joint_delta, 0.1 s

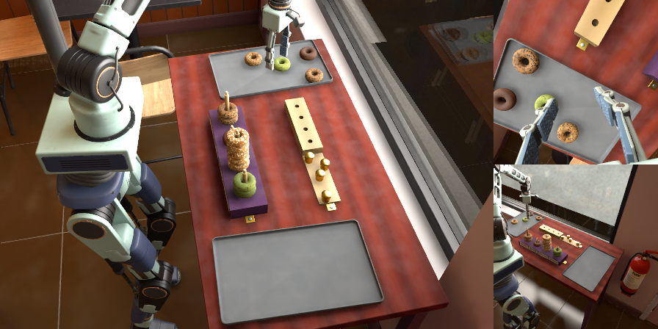R joints -57 53 -30 78 28 57 57, 490 366 118, -1 -1 -100, -59 -80 2, 70. Torso joints 436. Base. Camera 359 -908 1113, 2 64 -76, 100 -4 -1

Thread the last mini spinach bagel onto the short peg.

R505569512381505537548500 B500500500
